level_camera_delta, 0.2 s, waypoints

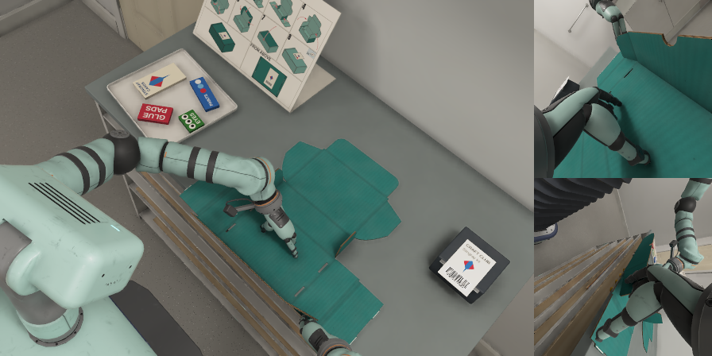R 157 1080 291, 32 89 32, -70 -1 72, 61, tips 13 -10 103, 13 89 104, 5 37 63. L 75 1099 508, 1 100 -1, -75 1 66, 60, tips 13 12 102, 13 -86 104, 5 -37 63. Base. Camera 1110, 3 85 53, 100 -4 0

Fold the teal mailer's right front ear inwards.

R511492522500500500500t500500500i499500500m500500500 L498508501500498500486t503493502i502513503m500500500 B500500500
